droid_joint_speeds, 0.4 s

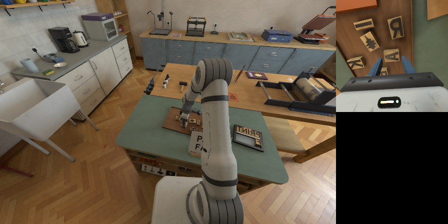R joints -6 42 106 0 31 -63, 580 55 60, 0 0 -100, -94 35 0, 54. Torso joints 538. Base. Camera 3 155 769, 69 4 -73, 6 -100 0

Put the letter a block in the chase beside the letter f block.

[0.00, 0.11, -0.02, 0.00, -0.09, 0.00, 0.51, 0.000, 0.000, 0.000, 0.000]
